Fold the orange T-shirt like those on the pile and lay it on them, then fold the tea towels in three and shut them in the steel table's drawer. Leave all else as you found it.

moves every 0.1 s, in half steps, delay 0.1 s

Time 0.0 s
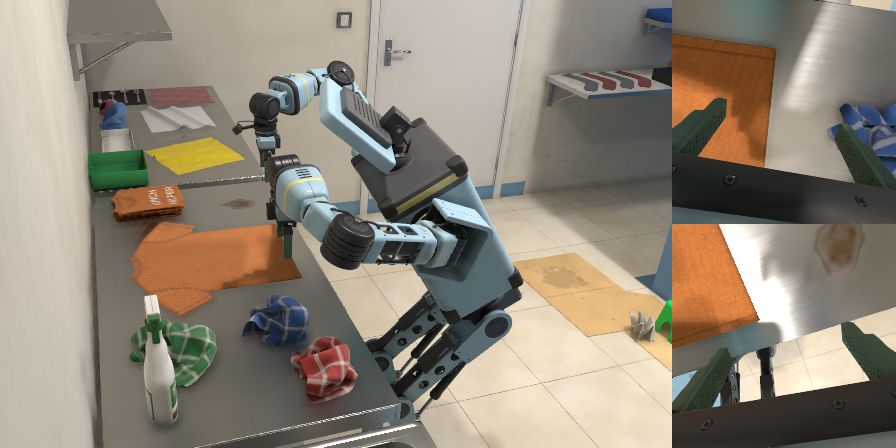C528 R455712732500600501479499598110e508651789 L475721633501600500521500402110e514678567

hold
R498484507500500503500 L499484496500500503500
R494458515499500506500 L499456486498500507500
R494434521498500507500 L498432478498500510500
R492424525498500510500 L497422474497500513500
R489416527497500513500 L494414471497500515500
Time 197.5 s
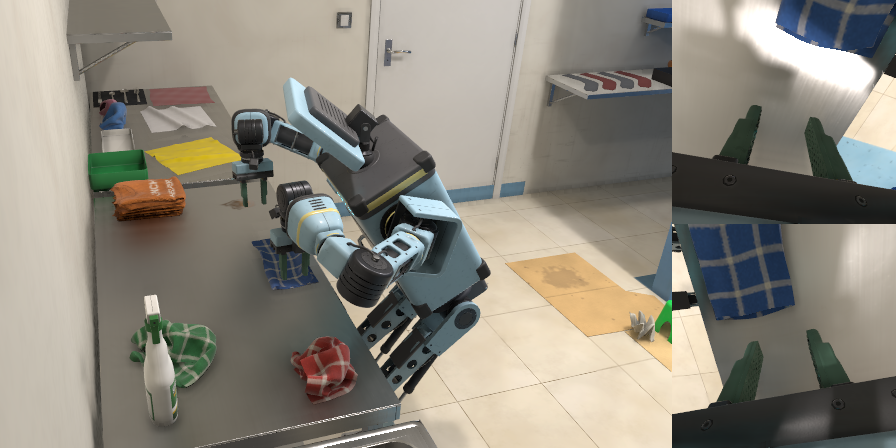C528 R448718699506598482407499464046e449689781 L484727606501600496592500540045e526689547

R470446527485510494500 L503470415489508496500e553484483
R468446527485510494500 L503470415492508496500e554478487
R468446527485508494500 L503468415492506496500e552480488
R469448525485508494500 L503470415492506496500e542490491
R468448527485510494500 L503470415490506498500e535500492
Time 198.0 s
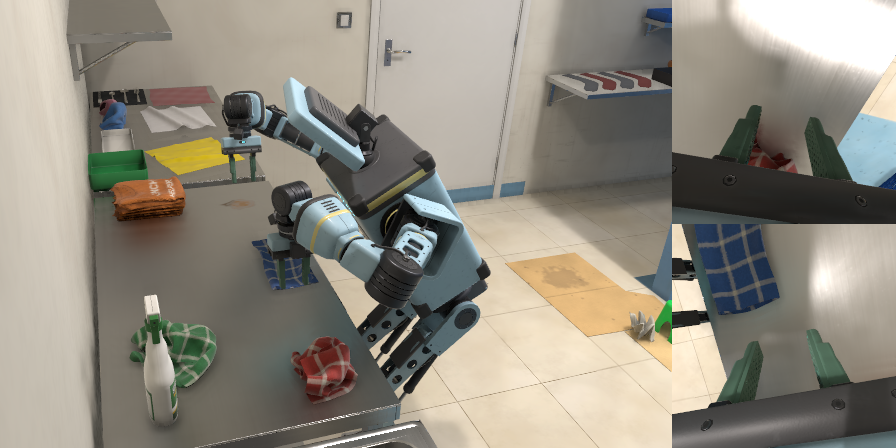C528 R439702707509593465404499473046e454688789 L485718580505599488594500533045e540686543

R468446527485510494500 L504472417490506498500e529502494
R477458522489508496500 L502478436493504498500e523496497
R489482512 L500490469496502498500
R498496501
L498500501
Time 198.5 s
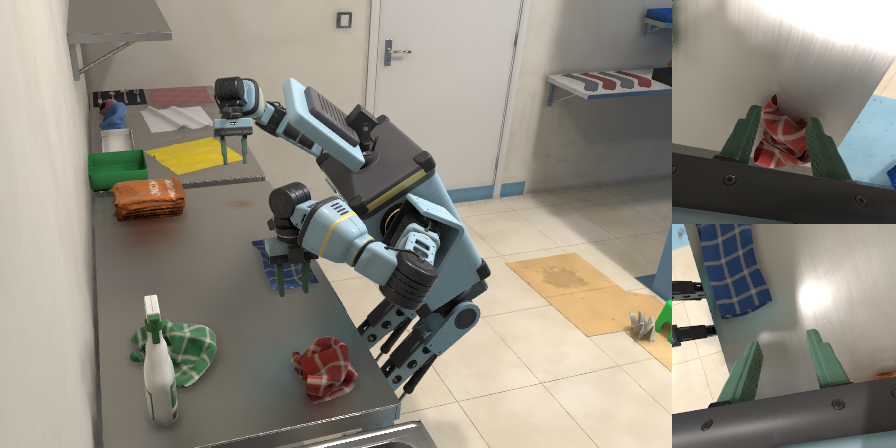C528 R435695711509591459402500478046e456687791 L485715569506598484595500531045e545685542

R499500498500500500500
R500500500
L502510496500500500493
L503528487497502500500
L503540482497504500500
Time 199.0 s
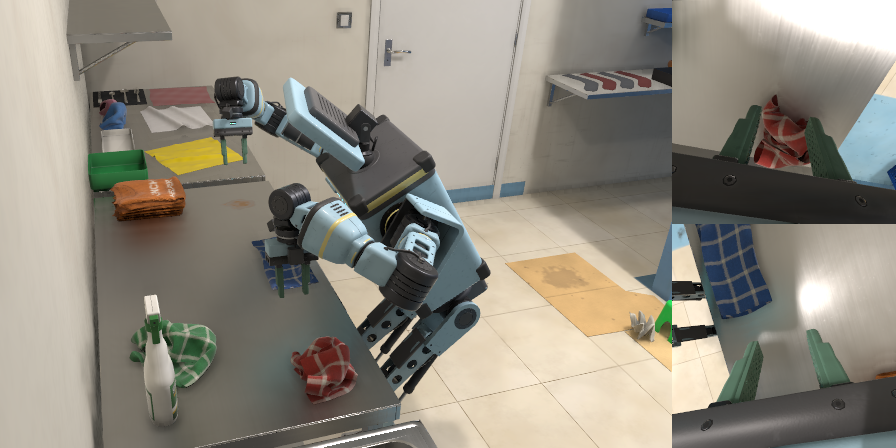C528 R435694711509591459402500478046e456687791 L485717568506598483595500530038e546687541

L504542479497506500500
L504544479496506498500
L504544479496504498500
L502542480496504501500
L502542480496506501500
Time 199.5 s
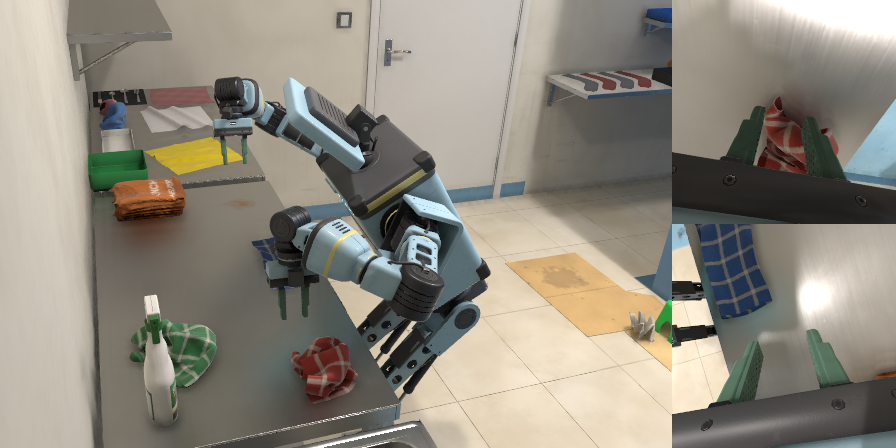C528 R435695711509591459402500478046e456687791 L486729562505598479597500526038e550692540

L505542481497506500500
L505544481496504498500
L502544480497504500500
L502544483
L503546485
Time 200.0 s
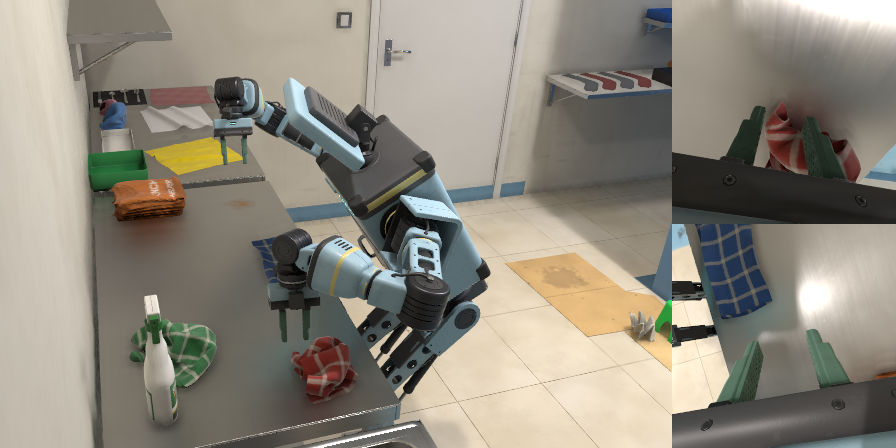C528 R435695711509591459402500478046e456687791 L487741557505597476598500522038e554697539

L501546486e513508500
L501536489
L501516494
hold
hold
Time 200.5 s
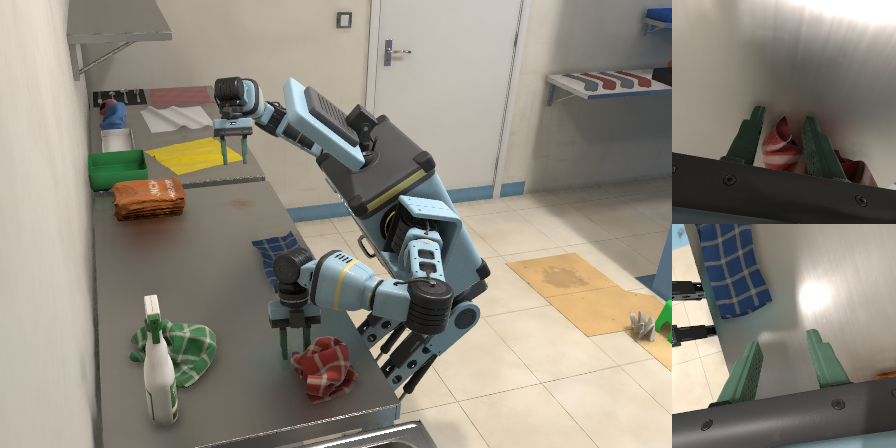C528 R435695711509591459402500478046e456687791 L488748555505597476598500522038e556699539

hold
hold
L500500500500500500490
hold
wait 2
L500500500500500500491
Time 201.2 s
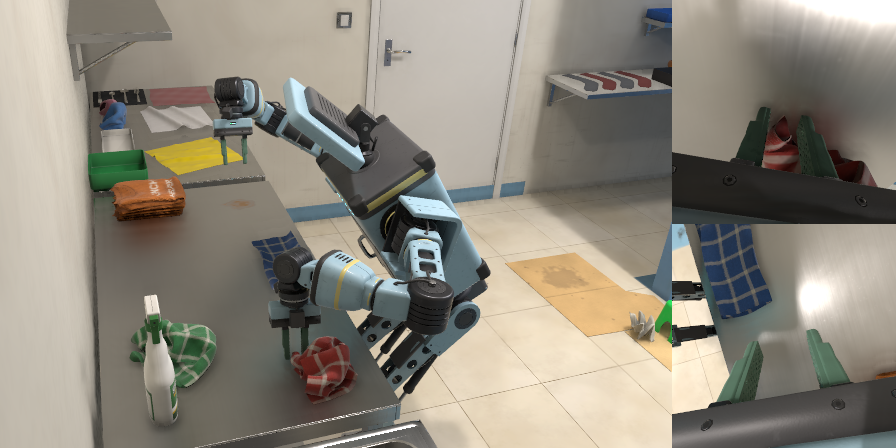C528 R435695711509591459402500478046e456687791 L488748555505597476598500522028e556699539

hold
hold
hold
L500500500500500500490
hold
hold
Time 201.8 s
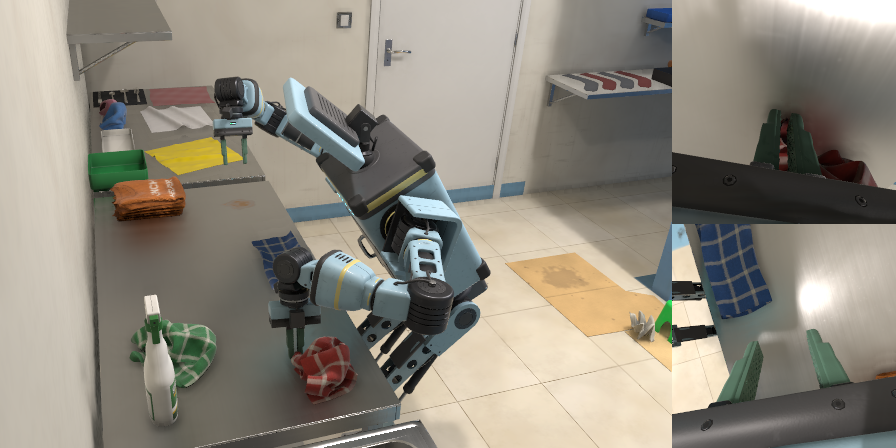C528 R435695711509591459402500478046e456687791 L488748555505597476598500522009e556699539

hold
L500500500500500500495
hold
hold
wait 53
L497474505506498501500
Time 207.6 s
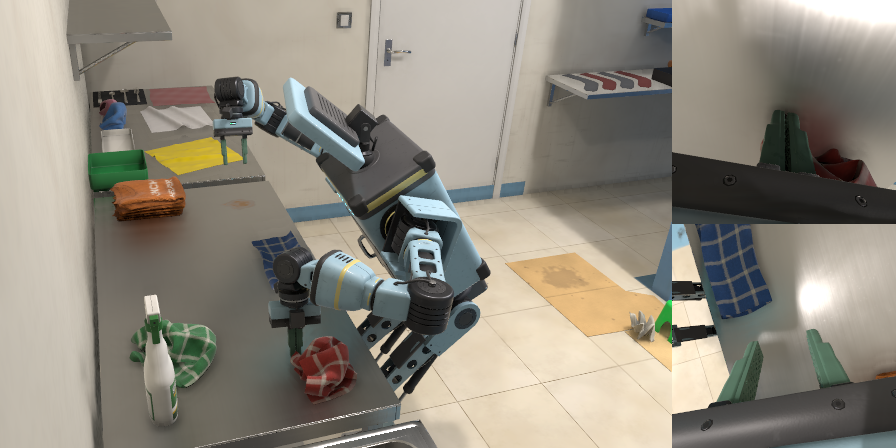C528 R435695711509591459402500478046e456687791 L488748555505597477598500522002e556699539

L495450509511496501500
L495442512513494503500
L495442512514494504500
L495440512514496504500
L493442514514496504500
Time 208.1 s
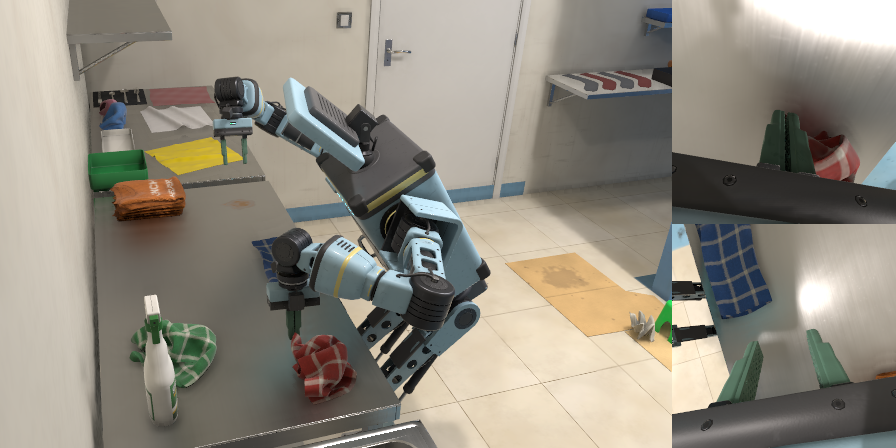C528 R435694711509591459402500478046e456687791 L486732558502599489597501526002e555695539

L491436518518496506500
L488432520522498511500e504482502
L487428519523500515500e503480503
R500500500 L487430519523500515500e500484503
L485430520523500515500e497486503
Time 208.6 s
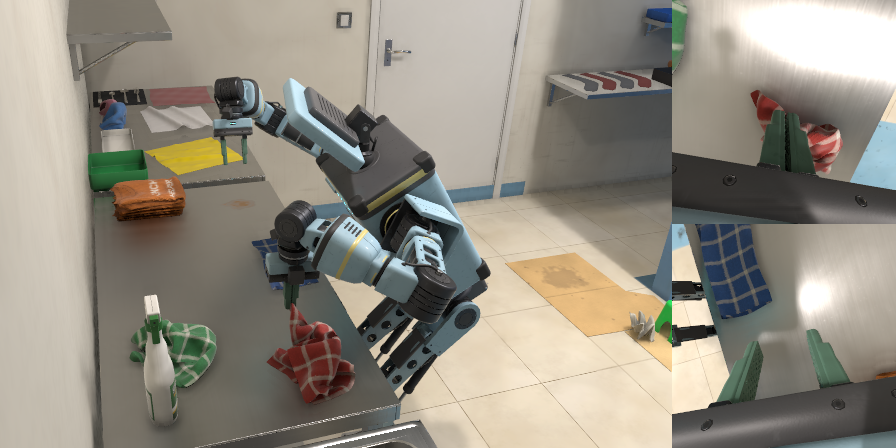C528 R435694711509591459402500478046e456687791 L483715563492599507596505528002e555691540

L485430520524500517500e500484503
L488428520525500515500
L488426520524500514500
L485428520523500515500
L485428520523498515500
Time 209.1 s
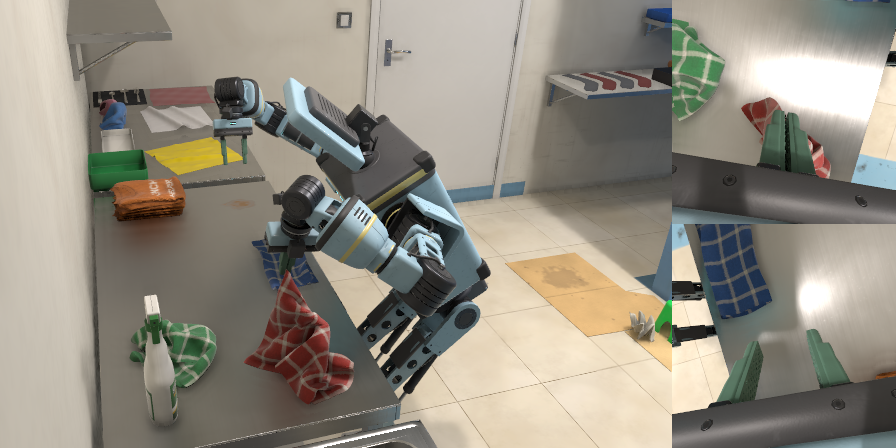C528 R435695711509591459402500478046e456687791 L479695568478593529594513530002e553687540

L487428519523498515500
R502498499499500498500 L487426521523500515500
R501494494493502498500 L480432532520500512500
R500490490487504497500 L473438543518500506500e470472511
R500488490485504497500 L472440548517502504500e467468514
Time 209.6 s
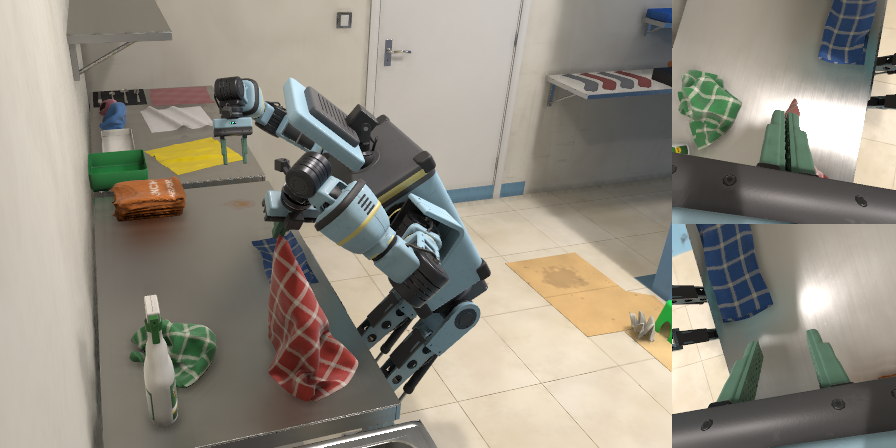C528 R435693710510589455402500479046e456688792 L474676576468583546593517534002e548681542

R502486490485504497500 L474438550517502504500e466470515
R503486487483504498500 L474440547517502504500e464470516
R503486487483504498500 L474440547517500504500
R501486489483504496500 L472440548515500506500
R501488489483504496500 L472440548515502506500
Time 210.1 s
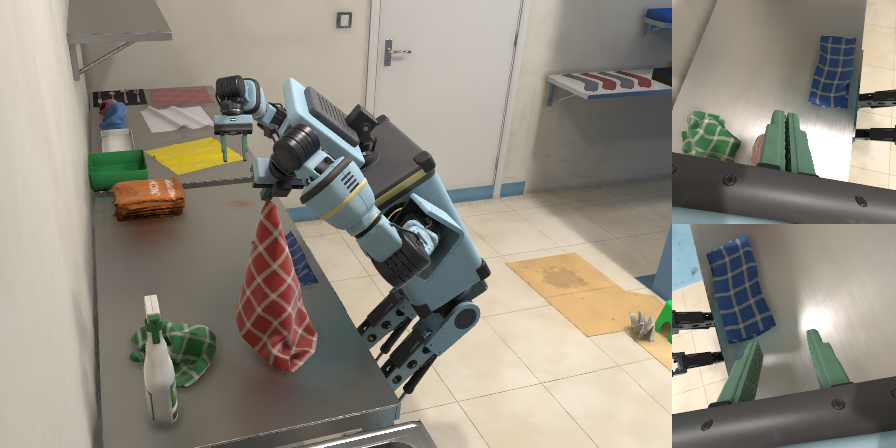C528 R435690707510580441401500483046e457690794 L466659589466574558592515535002e538673547

R501488489485504497500 L472438548517502504500
R501486489483504498500 L474438547518500506500
R501484489483504498500 L476440546517500504500
R503486487485504497500 L474442547517502504500
R503486487482504497500 L469454554511500501500e456482531
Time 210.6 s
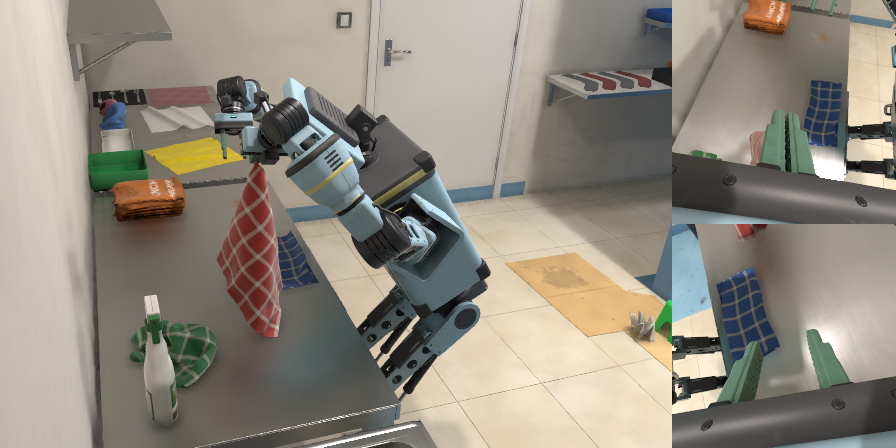C528 R436686703509570430401500487046e459692797 L459643602464562569592513536002e528666554

R501486486480504498500 L467470558507498496500e457482533
R501486486480504498500 L465476562506500495500e462476536
R501484486479504496500 L468474562506500495500
R503484487477504498500e515504516 L467476561506498495500
R503484487479504499500e515504516 L465476562506498495500
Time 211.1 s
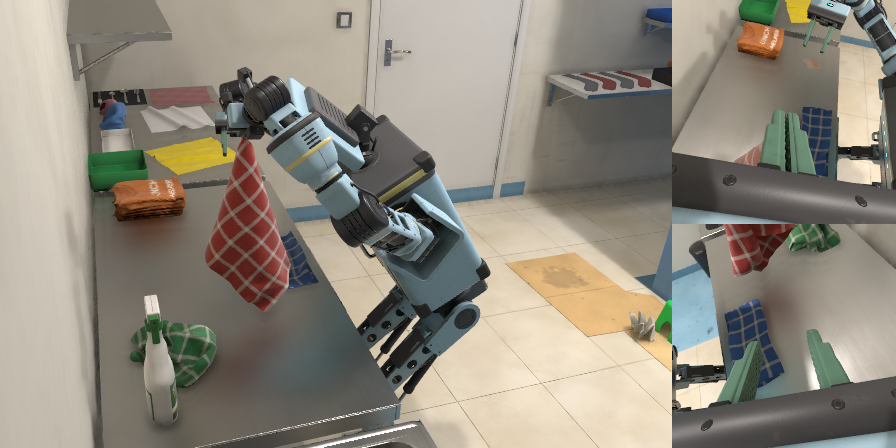C528 R436682700508555417400500491046e462695800 L450635618466559573592507537002e517660564

R503482487480504498500e510510512 L465476562505498493500
R503484487480504498500 L467474561503498495500
R501484486480506498500 L467474561505500496500
R503486487480506498500 L469478557506500495500
R501490494 L481486536
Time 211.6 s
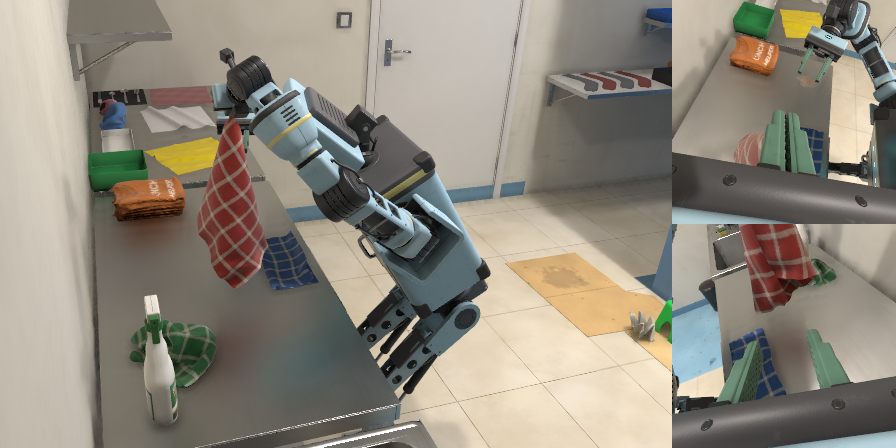C528 R437677696504539408400500495046e464697803 L441628635469558575592500538002e508653580

R500496497494500499500
hold
hold
hold
hold
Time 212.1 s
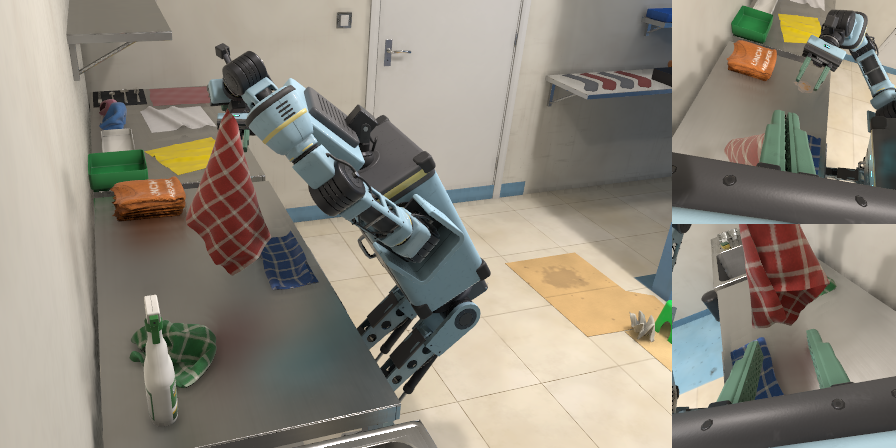C528 R437677696504537407400500495046e465698803 L440628636469558576592500538002e507653581

hold
hold
hold
hold
hold
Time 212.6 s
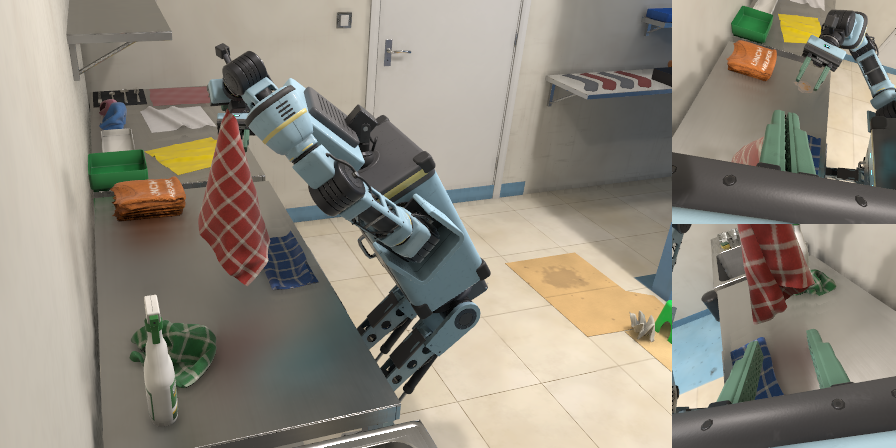C528 R437677696504537407400500495046e465698803 L440628636469558576592500538002e507653581

hold
hold
hold
hold
hold
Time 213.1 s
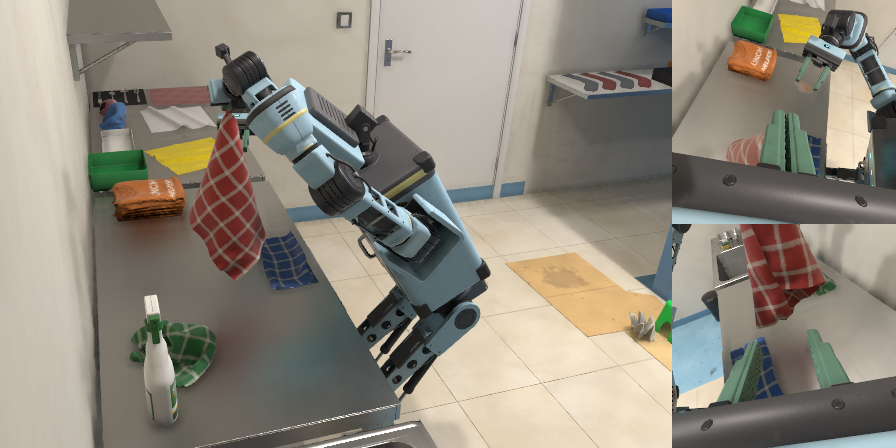C528 R437677696504537407400500495046e465698803 L440628636469558576592500538002e507653581

hold
hold
hold
hold
hold
